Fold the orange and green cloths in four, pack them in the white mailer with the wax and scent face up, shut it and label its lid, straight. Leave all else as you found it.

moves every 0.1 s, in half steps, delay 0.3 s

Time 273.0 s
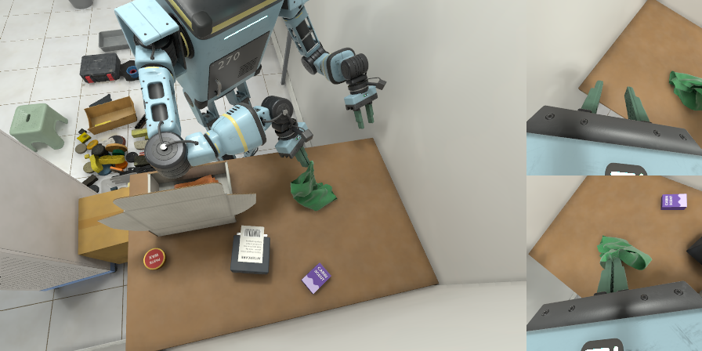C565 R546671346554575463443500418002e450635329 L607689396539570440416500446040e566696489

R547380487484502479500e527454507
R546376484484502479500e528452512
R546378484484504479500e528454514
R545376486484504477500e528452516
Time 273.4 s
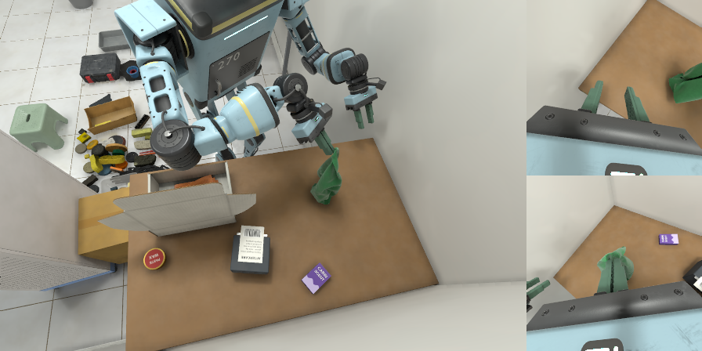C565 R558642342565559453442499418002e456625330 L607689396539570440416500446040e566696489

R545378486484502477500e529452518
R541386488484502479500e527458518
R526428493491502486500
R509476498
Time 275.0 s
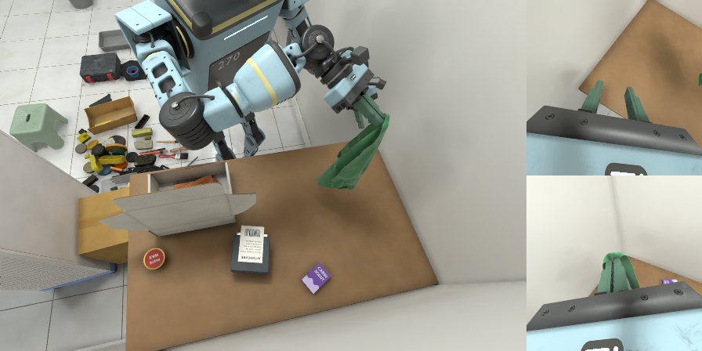C565 R570610339574537444440500420002e464611335 L607690396539570440416500446040e566697489

hold
hold
hold
hold
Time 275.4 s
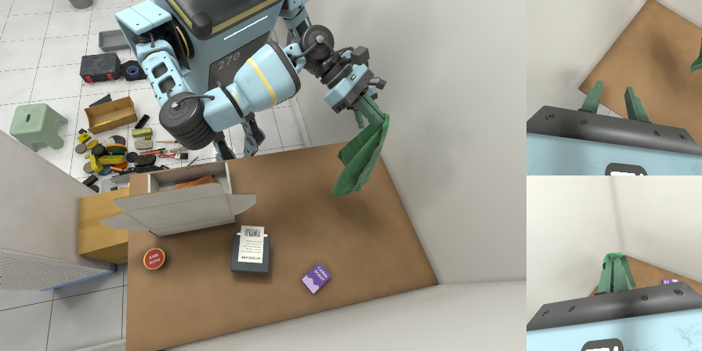C565 R570610339574537444440500420002e464611335 L607690396539570440416500446040e566697489

hold
hold
hold
hold
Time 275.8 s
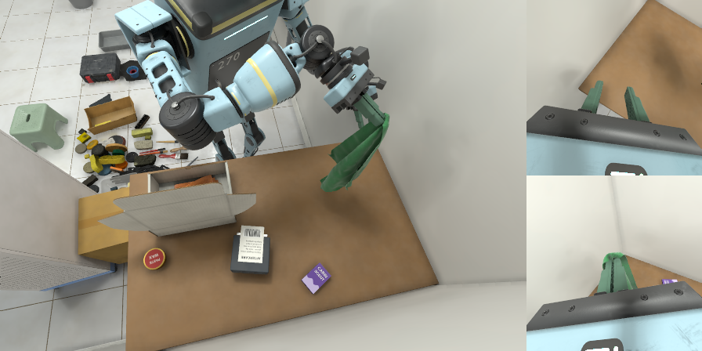C565 R570610339574537444440500420002e464611335 L607690396539570440416500446040e566697489

hold
hold
hold
hold
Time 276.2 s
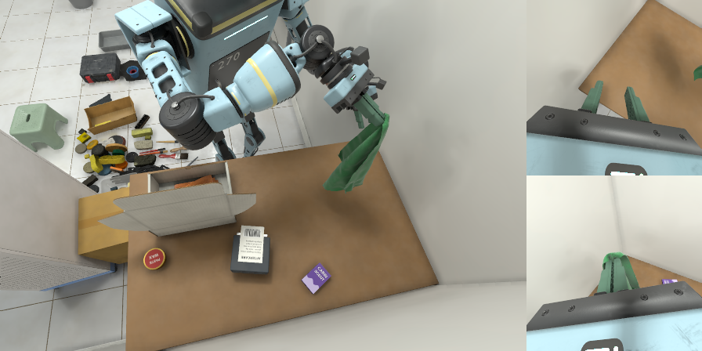C565 R570610339574537444440500420002e464611335 L607690396539570440416500446040e566697489

hold
hold
hold
hold
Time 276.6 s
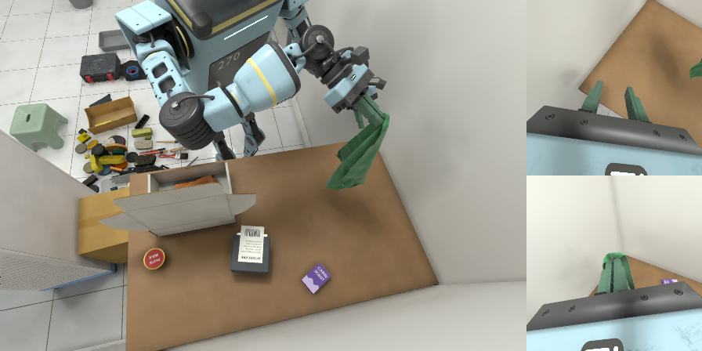C565 R570610339574537444440500420002e464611335 L607690396539570440416500446040e566697489

hold
hold
hold
hold
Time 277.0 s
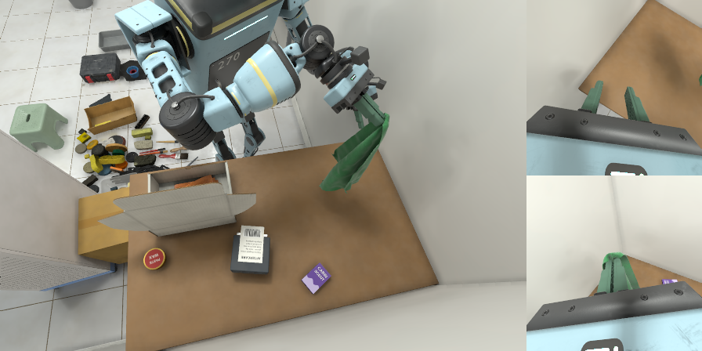C565 R570610339574537444440500420002e464611335 L607690396539570440416500446040e566697489

hold
hold
hold
hold
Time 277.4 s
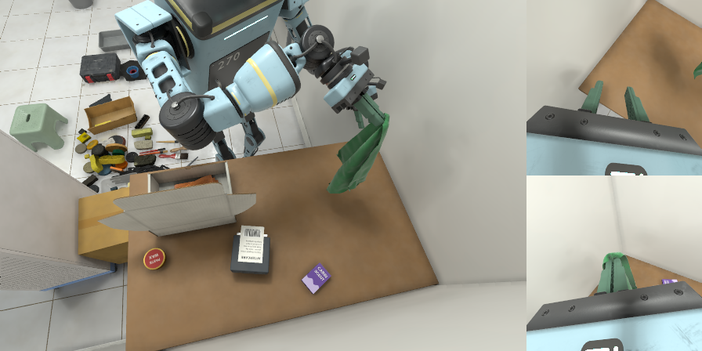C565 R570610339574537444440500420002e464611335 L607690396539570440416500446040e566697489

hold
hold
hold
hold
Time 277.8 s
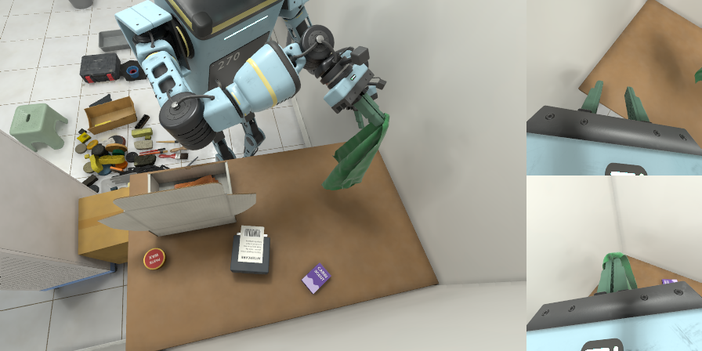C565 R570610339574537444440500420002e464611335 L607690396539570440416500446040e566697489

hold
hold
hold
hold
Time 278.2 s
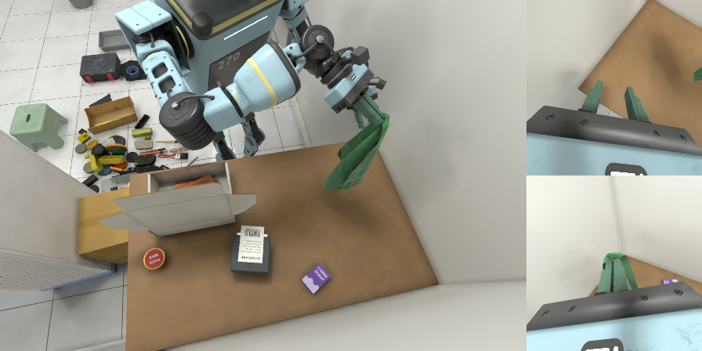C565 R570610339574537444440500420002e464611335 L607690396539570440416500446040e566697489

hold
hold
hold
hold
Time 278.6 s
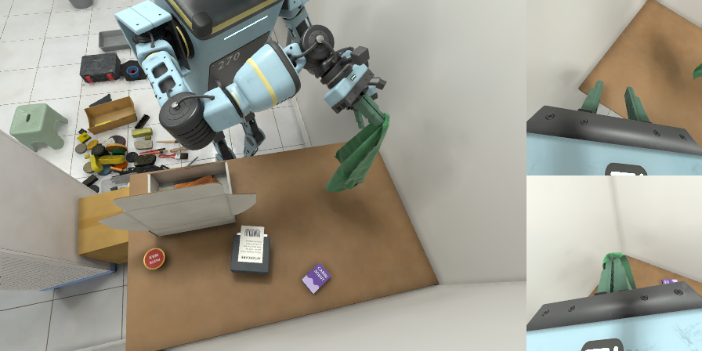C565 R570610339574537444440500420002e464611335 L607690396539570440416500446040e566697489

hold
hold
hold
hold
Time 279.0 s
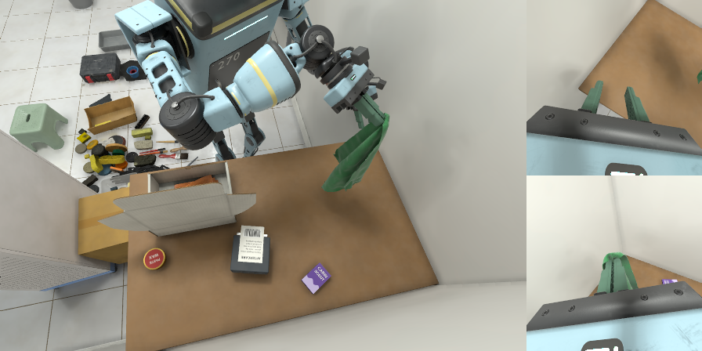C565 R570610339574537444440500420002e464611335 L607690396539570440416500446040e566697489

hold
hold
hold
hold
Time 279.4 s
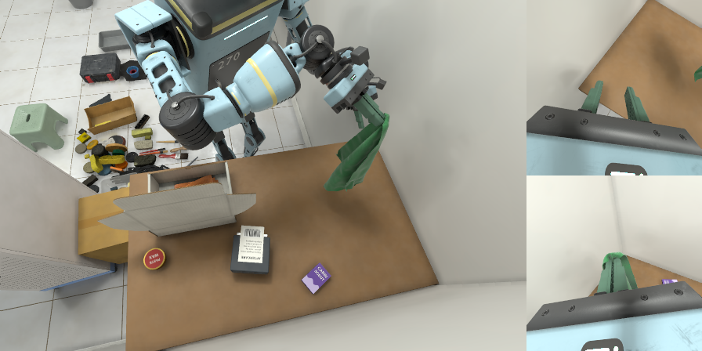C565 R570610339574537444440500420002e464611335 L607690396539570440416500446040e566697489

hold
hold
hold
hold
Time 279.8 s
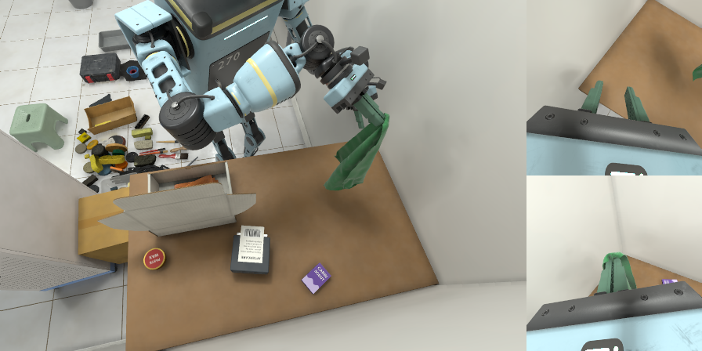C565 R570610339574537444440500420002e464611335 L607690396539570440416500446040e566697489

hold
hold
hold
hold
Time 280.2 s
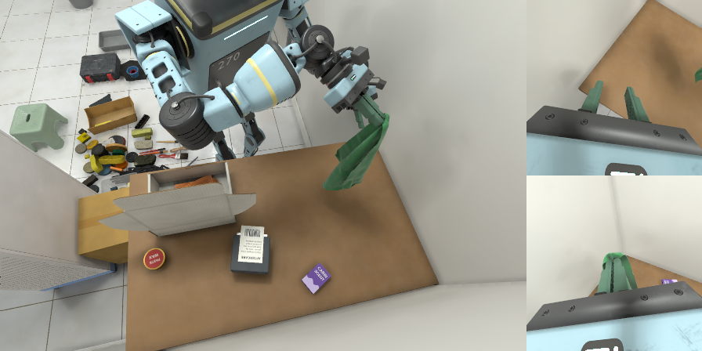C565 R570610339574537444440500420002e464611335 L607690396539570440416500446040e566697489

hold
hold
hold
hold
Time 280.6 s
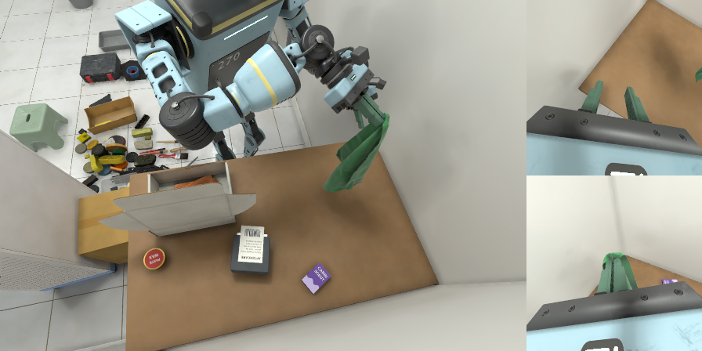C565 R570610339574537444440500420002e464611335 L607690396539570440416500446040e566697489

hold
hold
hold
hold
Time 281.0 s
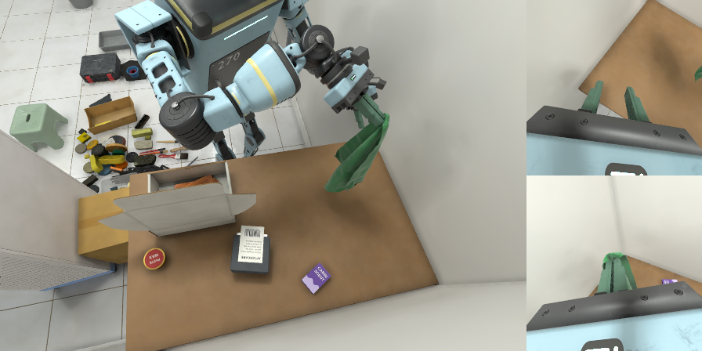C565 R570610339574537444440500420002e464611335 L607690396539570440416500446040e566697489

hold
hold
hold
hold
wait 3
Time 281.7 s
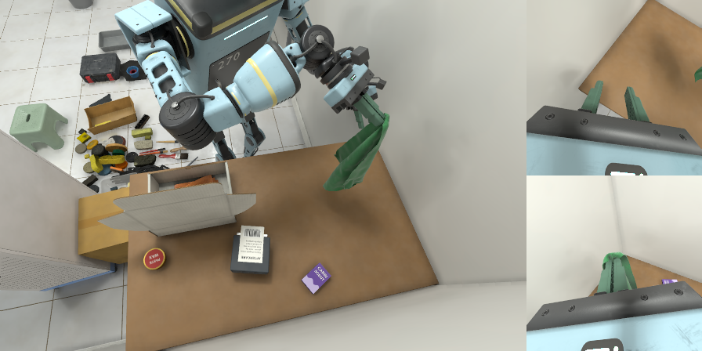C565 R570610339574537444440500420002e464611335 L607690396539570440416500446040e566697489

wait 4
R517512518502498502500
R536524534504496503500
R545528539503494505500
R543526539501494504500
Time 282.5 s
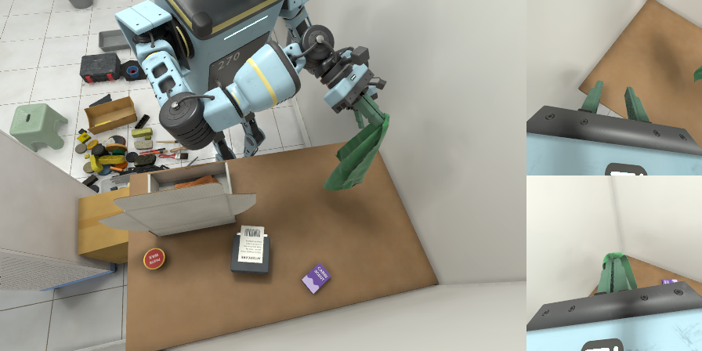C565 R573611341574538445441500419002e466612336 L607689396539570440416500446040e566697489

R541528539502494502500e535504521
R541528539504492503500
R541526539503492505500
R541528539503494505500
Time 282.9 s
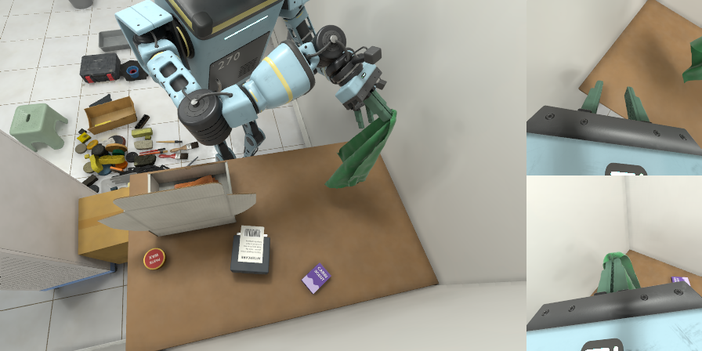C565 R582618349576541449445500417002e475614340 L607690396539570440416500446040e566697489

R541528539501494504500
R539526538502494502500
R533530531504496503500
R517534518503498505500e514508513
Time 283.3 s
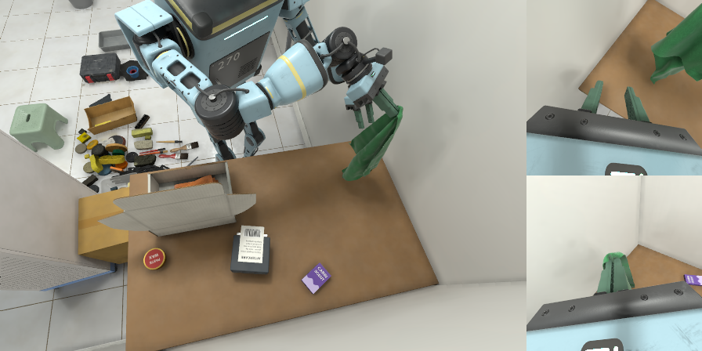C565 R590623357576545454448499414002e483616346 L607690396539570440416500445040e566697489

R484544487503502507500e488510488
R453554458505508507500e464520466
R436562443506512509500
R434558442506512509500
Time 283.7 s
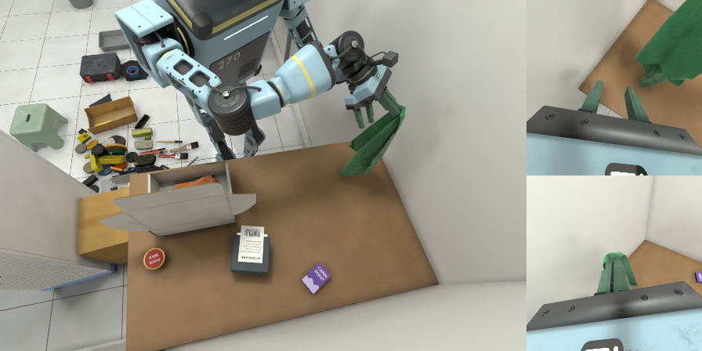C565 R592632358575549455449500414002e485618348 L607690396539570440416500446040e566697489

R435564445506512509500
R439562447506514509500
R439566447508514510500e453522470
R439568447510514510500
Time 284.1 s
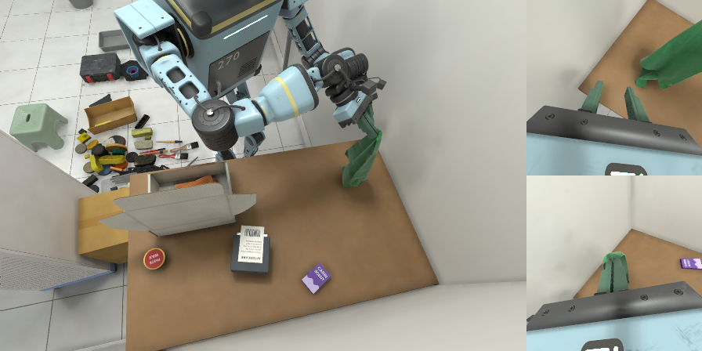C565 R579644348568555452442500418002e474625339 L607690396539570440416500446040e566696489

R439570447510516510500
R442570450510516512500
R442574450510518512500
R442572452510518510500e460524488
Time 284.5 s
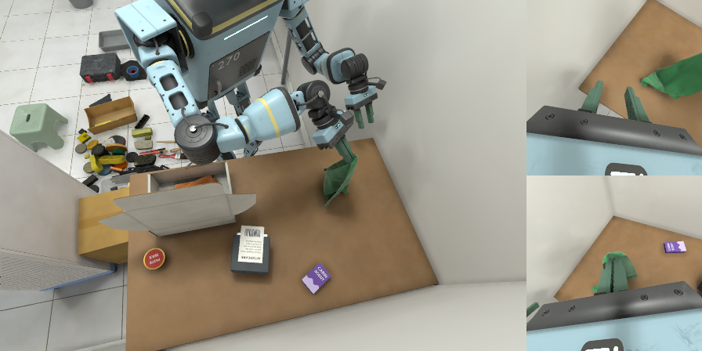C565 R565660335557564449433501426002e464631334 L607689396539570440416500446040e566697489

R442572452510516510500e460520488
R446566455510514510500
R465544471507510507500
R488512489
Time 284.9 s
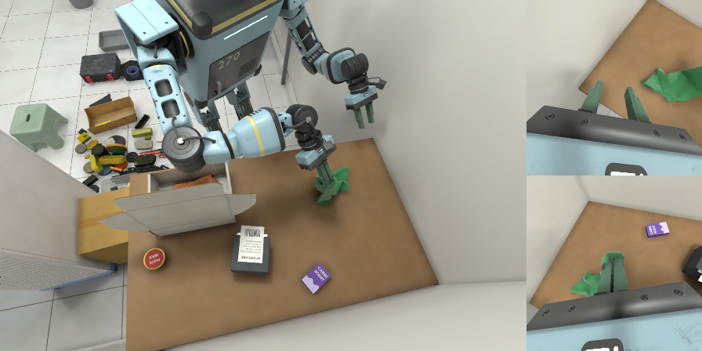C565 R552676325545572448424500435002e455636331 L607690396539570440416500446040e566696489

R500500500
hold
hold
hold
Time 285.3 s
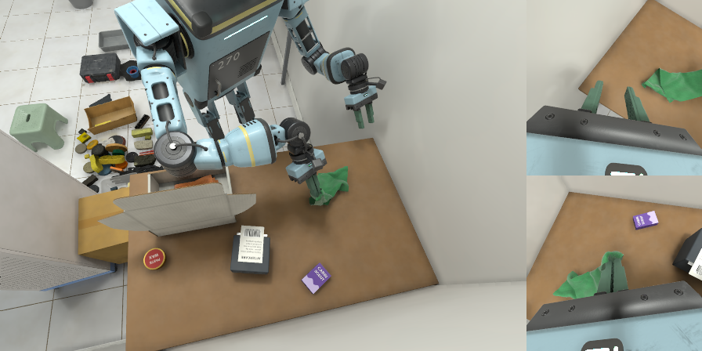C565 R550679322542574448422500437002e452639330 L607690396539570440416500446040e566696489

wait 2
L462518464506502503492
L422536428511506506500
L405544410515508507500
L407542413515508507500
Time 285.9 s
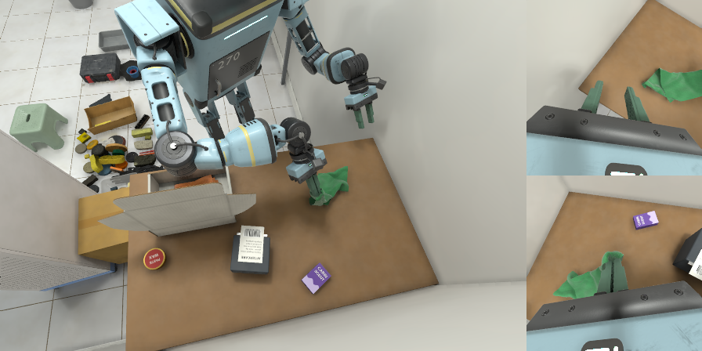C565 R550679322542574448422500437002e452639330 L604691393538571441416500446034e565697486

L409542415515508509500
L409542415515508509500
L407542415515510509500
L413540422513508507500
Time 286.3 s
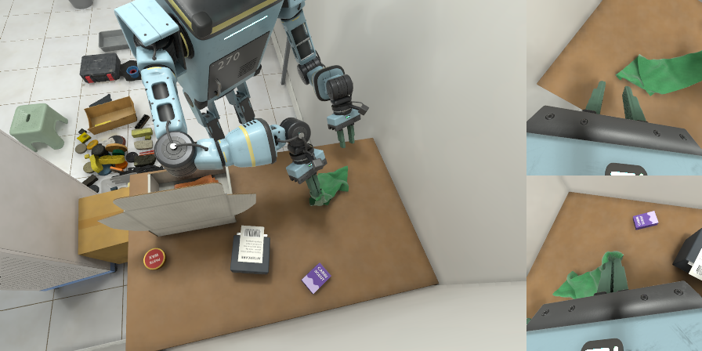C565 R550679322542574448422500437002e452639330 L582702372529580448412500452032e558697469

L446524451507504503500
L481508484502502502500
hold
hold
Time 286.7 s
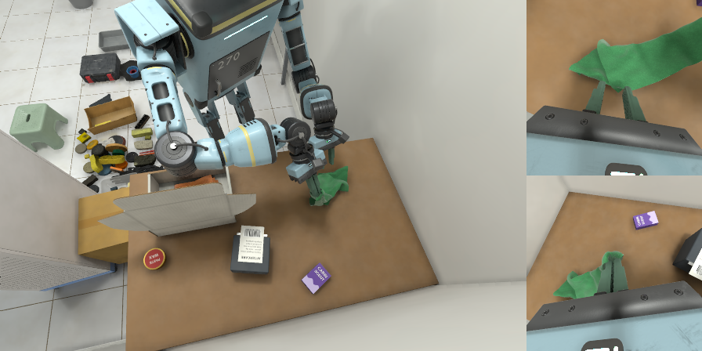C565 R549679322542574448422500437002e452639330 L567708358524585453410501456032e550694455

hold
L500502498500498500495
L502516498502490500500
L502530498506480503500
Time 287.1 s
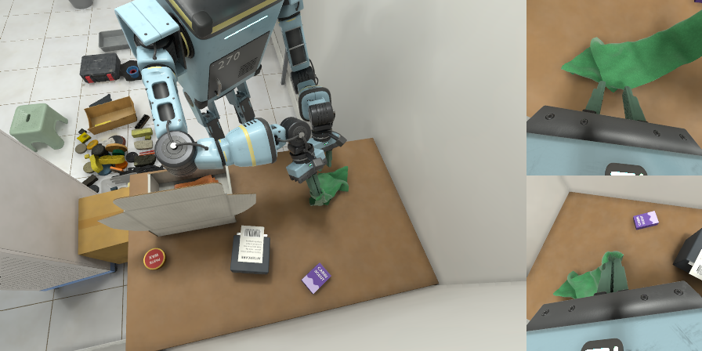C565 R550679322542574448422500437002e452639330 L567708359523585453410500456032e550694455

L501538496507474505500
L501538496506472503500
L501538496506474503500
L500536498506476503500
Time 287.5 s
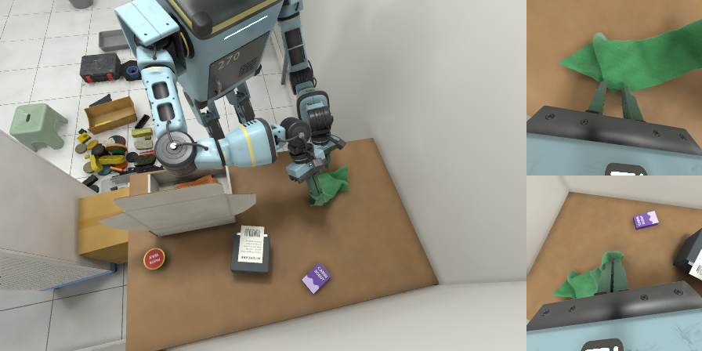C565 R550679322542574448422500437002e452639330 L567715358527587460418499443027e547694453

L500522498504484503500
L500510500
L500504500
hold
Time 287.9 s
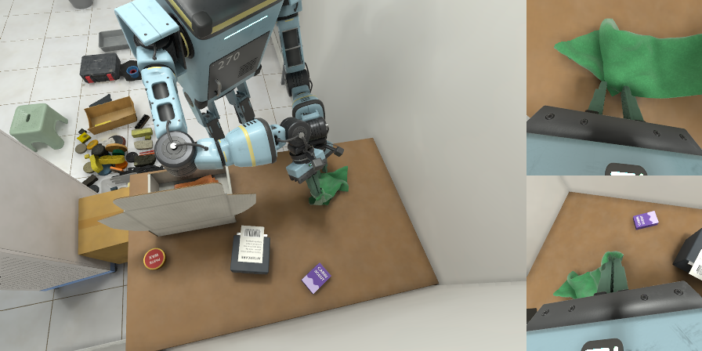C565 R550679322542574448422500437002e452639330 L568721358531589467427500432027e543694450

L500502500
hold
hold
hold
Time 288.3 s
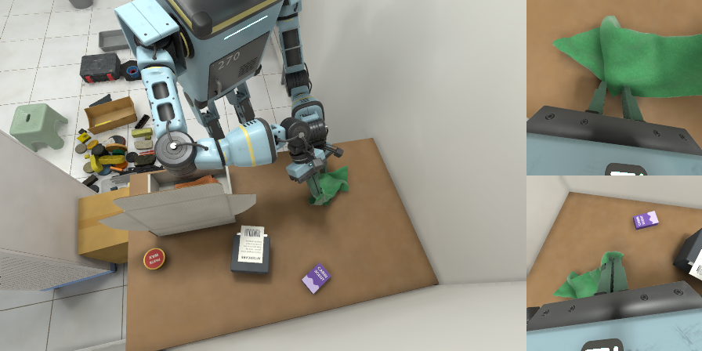C565 R550679322542574448422500437002e452639330 L568722358531589467427500432027e543694450

hold
L500502500
L500504500
L500504500
L500504500
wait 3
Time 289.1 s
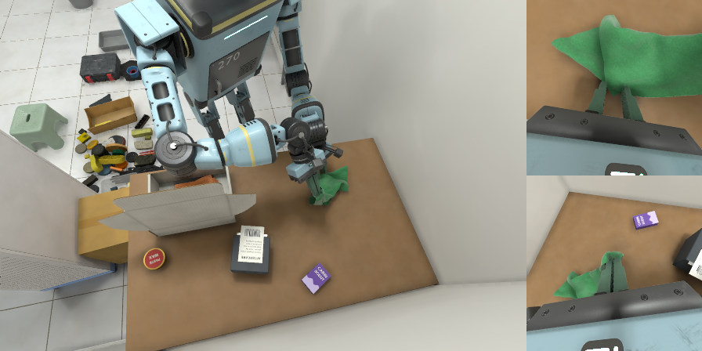C565 R550679322542574448422500437002e452639330 L568722357531589467427500432027e543694450

L500502500500500502490
L500502500497500504490
L500502500497500504490
L500502502500500502492
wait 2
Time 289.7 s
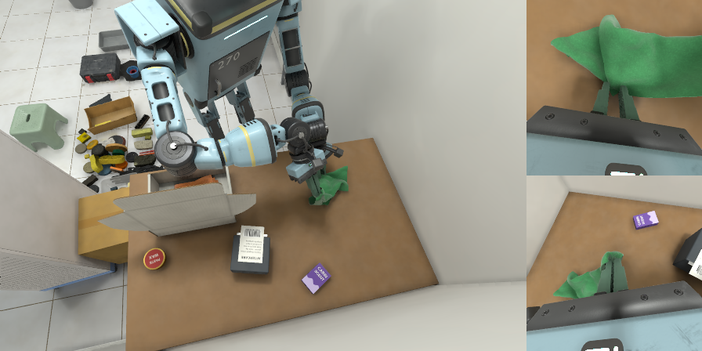C565 R550679322542574448422500437002e452639330 L567722357529589465427497432015e543694450

hold
L500502500500500500495
hold
hold
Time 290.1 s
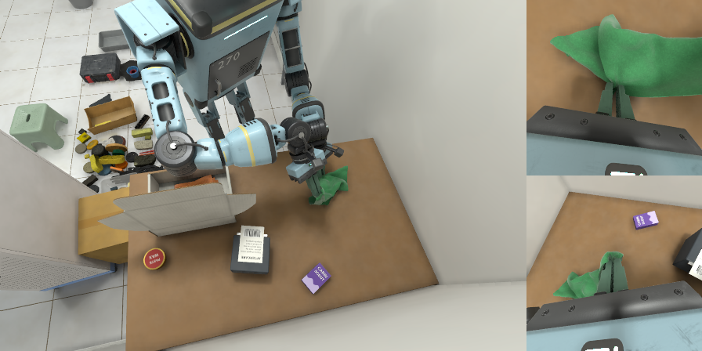C565 R550679322542574448422500437002e452639330 L567722358529589465427497432008e543694450

hold
hold
L502498500
L502496500
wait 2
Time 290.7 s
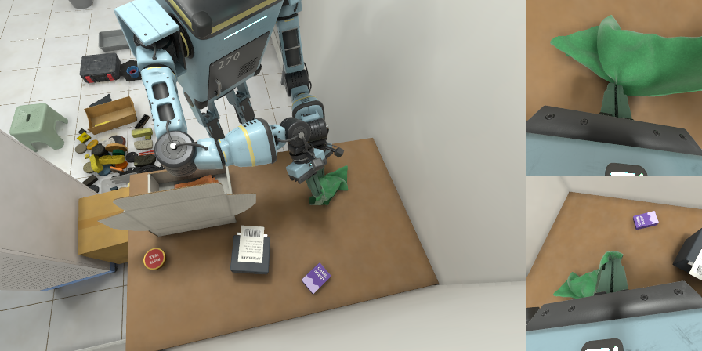C565 R550679322542574448422500437002e452639330 L567722358529589465427497432002e543694451

hold
hold
hold
L498498498
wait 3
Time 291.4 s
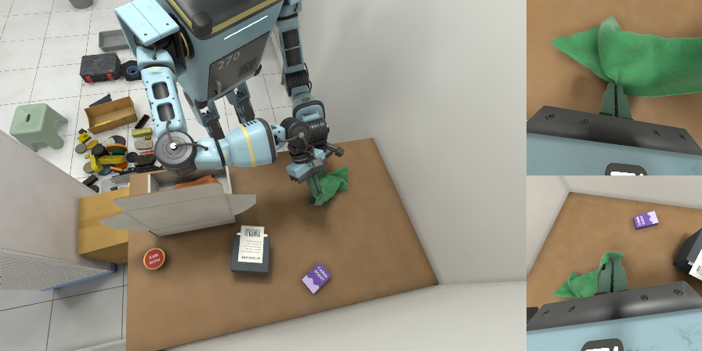C565 R550679322542574448422500437002e452639330 L567721357529589465427497432002e543694450

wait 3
R500476512496498497500 L517458509
R501452525491496492500 L533412521498500498500
R501440529490496490500 L537390528493500493500
R501446529489496492500 L535390531490500488500
R501444527489496492500e500476498 L531390530485498483500
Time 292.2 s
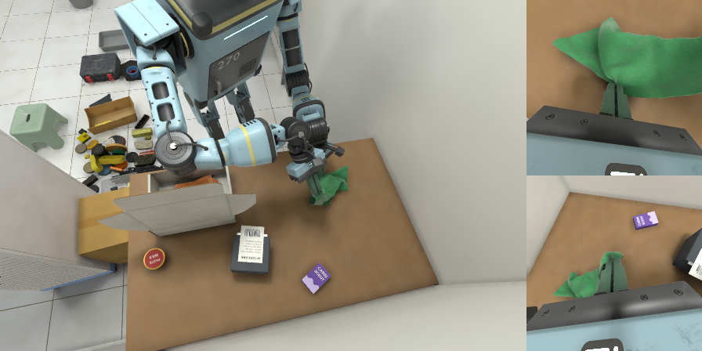C565 R550676324544572447423500436002e452637330 L570715359529589465427497432002e545693450

R501444527490496490500e502474498 L530386532481498480500
R501442529490496490500e502476498 L530386534480498480500
R501444529490496490500e504480499 L530388534480498480500
R501440529490496490500e506478501 L528386532480498478500
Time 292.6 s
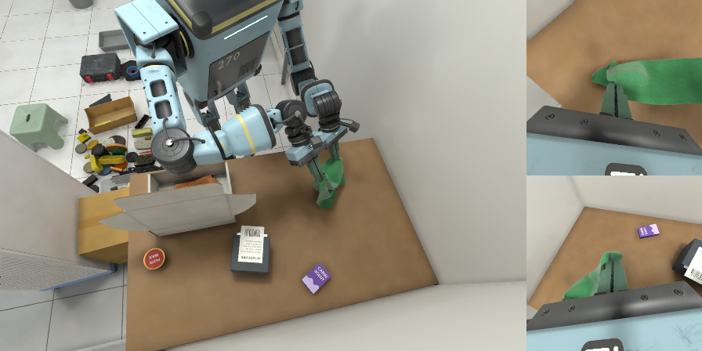C565 R550662331552563442425500433002e452633329 L577688366540580456427498432002e551691452

R501444529489496492500e506478501 L528388532480498478500
R501444529489496492500e508476502 L526388532480498480500
R501446529491494492500 L526388534481500480500
R501444527490496490500 L528386534481500480500
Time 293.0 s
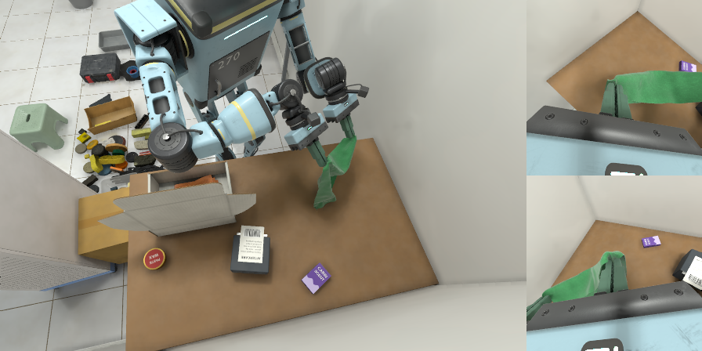C565 R549651336557556440427501431002e453628329 L583666373551567446428499431002e559688452

R501446527490496490500 L524394531481498480500e542464494
R501466516 L514436521488498488500
L507478507
hold
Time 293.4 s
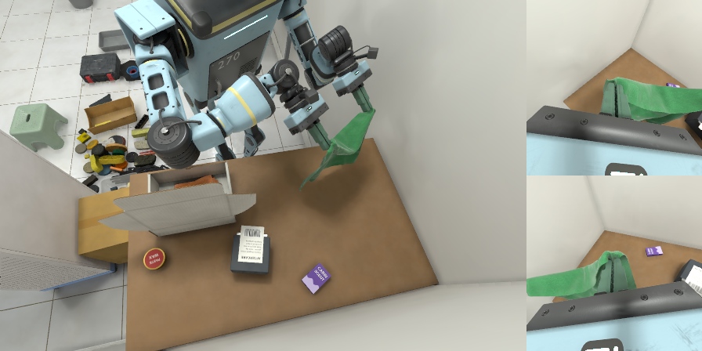C565 R549638343564546438430500428002e455624330 L589639381561548437428500431002e567681451

hold
hold
hold
hold
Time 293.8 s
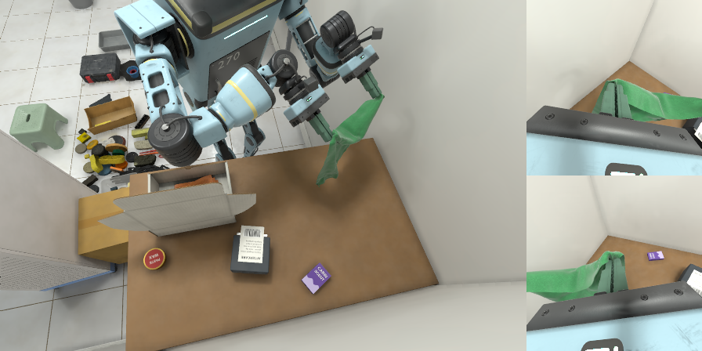C565 R550636344564545438430500428002e455623330 L590636382562546436428500430002e568680450

hold
hold
hold
hold
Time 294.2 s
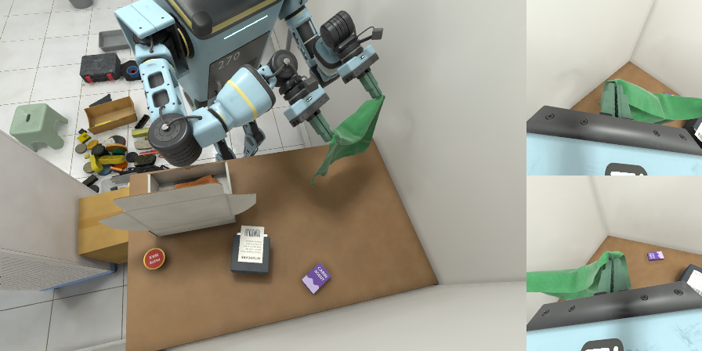C565 R550636344564545438430500428002e455623330 L590636382562546436428500430002e568680450

hold
hold
hold
hold
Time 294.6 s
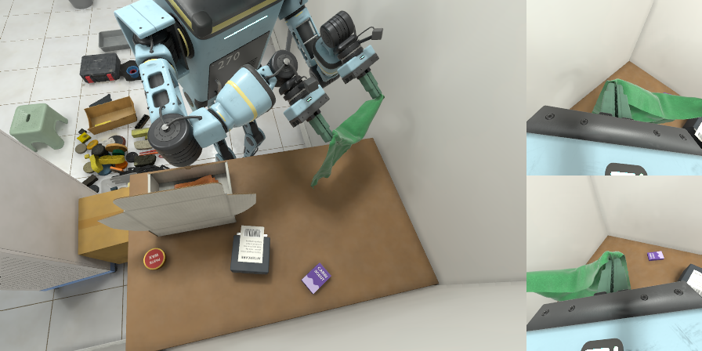C565 R550636344564545438430500428002e455623330 L590636382562546436428500430002e568680450

hold
hold
hold
hold
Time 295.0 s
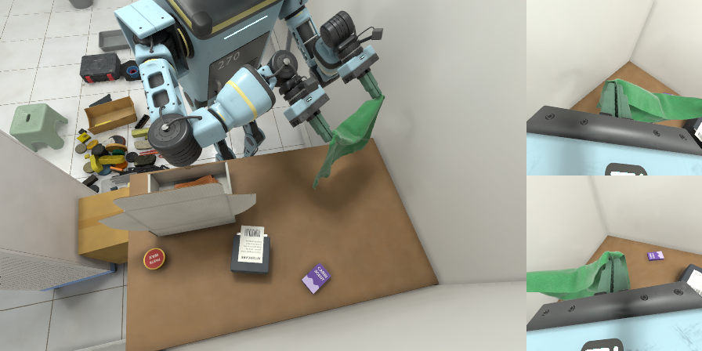C565 R550636344564545438430500428002e455623330 L590636382562546436428500430002e568680450

hold
hold
hold
hold
